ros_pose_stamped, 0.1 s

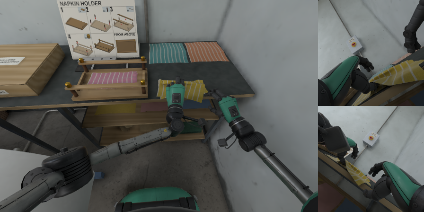R 499 -268 23, 80 24 -55, 53 17 83, 50, tips 15 14 125, 24 80 126, 6 80 125, -10 40 66, -22 39 59. L 574 -131 43, 85 -14 -50, -50 6 -87, 40, tips 15 -20 125, 24 -74 125, 6 -74 125, -10 -40 66, -22 -40 60. Base. Head -4 44. Camera 143 -6 468, 61 -5 -79, -7 -100 1
right_pose: {position: {x: 0.4992, y: -0.2681, z: 0.0234}, orientation: {x: 0.524, y: 0.708, z: 0.377, w: 0.285}}
right_gripper: {position: 0.0501}
right_thumb: {thumb_x: 0.0147, thumb_y: 0.0145, thumb_z: 0.1245}
right_index: {index_x: 0.0237, index_y: 0.0795, index_z: 0.1255}
right_middle: {middle_x: 0.0063, middle_y: 0.0797, middle_z: 0.1254}
right_ring: {ring_x: -0.0101, ring_y: 0.0401, ring_z: 0.0661}
right_little: {little_x: -0.0217, little_y: 0.0390, little_z: 0.0591}
left_pose: {position: {x: 0.5743, y: -0.1314, z: 0.0433}, orientation: {x: -0.567, y: 0.655, z: -0.383, w: 0.321}}
left_gripper: {position: 0.0396}
left_thumb: {thumb_x: 0.0149, thumb_y: -0.0196, thumb_z: 0.1248}
left_index: {index_x: 0.0237, index_y: -0.0741, index_z: 0.1254}
left_middle: {middle_x: 0.0063, middle_y: -0.0743, middle_z: 0.1252}
left_ring: {ring_x: -0.0099, ring_y: -0.0401, ring_z: 0.0660}
left_little: {little_x: -0.0215, little_y: -0.0395, little_z: 0.0596}
base: {forward: 0.0000, left: 0.0000, turn_left: 0.000}
head: {pan: -0.070, tilt: 0.768}

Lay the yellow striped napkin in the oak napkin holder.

right_pose: {position: {x: 0.4999, y: -0.2607, z: 0.0043}, orientation: {x: 0.513, y: 0.711, z: 0.388, w: 0.285}}
right_gripper: {position: 0.0499}
right_thumb: {thumb_x: 0.0149, thumb_y: 0.0147, thumb_z: 0.1245}
right_index: {index_x: 0.0237, index_y: 0.0796, index_z: 0.1255}
right_ring: {ring_x: -0.0101, ring_y: 0.0402, ring_z: 0.0662}
right_little: {little_x: -0.0211, little_y: 0.0398, little_z: 0.0587}
left_pose: {position: {x: 0.5744, y: -0.1315, z: 0.0433}, orientation: {x: -0.567, y: 0.655, z: -0.383, w: 0.321}}
left_gripper: {position: 0.0398}
left_thumb: {thumb_x: 0.0150, thumb_y: -0.0194, thumb_z: 0.1248}
left_ring: {ring_x: -0.0099, ring_y: -0.0409, ring_z: 0.0664}
left_little: {little_x: -0.0214, little_y: -0.0395, little_z: 0.0597}
base: {forward: 0.0001, left: 0.0000, turn_left: 0.000}
